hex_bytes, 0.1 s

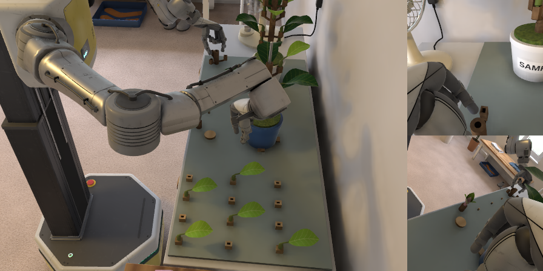R 91 808 862, -1 100 1, -35 -1 94, 14, tips 15 29 134, 16 72 136, 7 47 80, -11 43 71. L 40 925 1500, 18 89 -42, -92 0 -40, 23, tips 14 -23 134, 16 -78 135, 7 -47 80, -11 -44 71. Base. Camera 998, -1 68 73, 100 1 0

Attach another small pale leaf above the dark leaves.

8457BF95C80A810847DD3800800800800800800800800800800800800800800800800800800C63800800800800800800800800800800800800800800800
